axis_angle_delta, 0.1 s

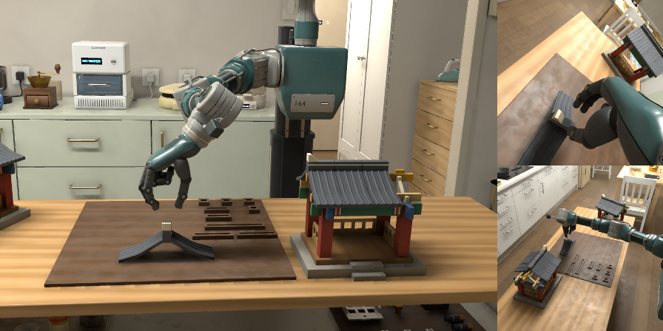R 683 -405 126, -2 0 -100, 4 -100 0, 30, tips 15 24 125, 24 69 125, 6 69 125, -10 40 66, -21 39 59. Base. Camera 1747 -368 480, -96 11 -25, 11 99 3

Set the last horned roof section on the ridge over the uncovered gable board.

position: 0.0 0.0 -0.5; rotation: -0.78 -0.41 -0.47 0.8; gripper: 3.0; thumb: -0.1 0.0 0.0; index: 0.0 -0.1 0.0; middle: 0.0 0.0 0.0; ring: 0.0 0.0 -0.1; little: 0.0 0.0 0.0
base: 0.0 0.0 0.0
